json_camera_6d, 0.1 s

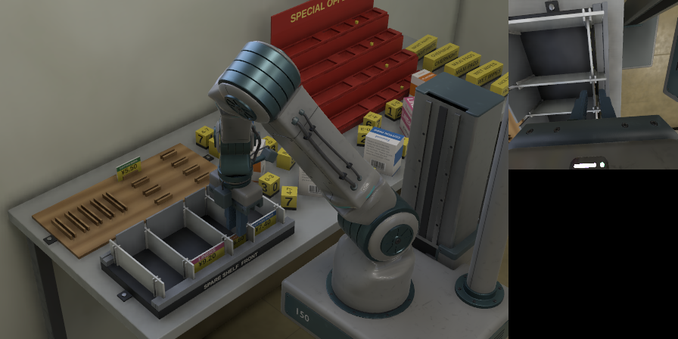R -37 117 1623, 0 81 59, 69 43 -59, 20. Base. Camera 1115, 0 -81 -58
{"arm": {"position": [-0.037, 0.117, 1.623], "rotation": [0.724, -0.404, 0.559, 0.689, 0.426, -0.586], "gripper": 0.020}, "base": [0.000, 0.000, 0.000]}

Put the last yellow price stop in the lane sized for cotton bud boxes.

{"arm": {"position": [-0.053, 0.088, 1.622], "rotation": [0.725, -0.406, 0.557, 0.689, 0.424, -0.587], "gripper": 0.020}, "base": [0.000, 0.000, 0.000]}
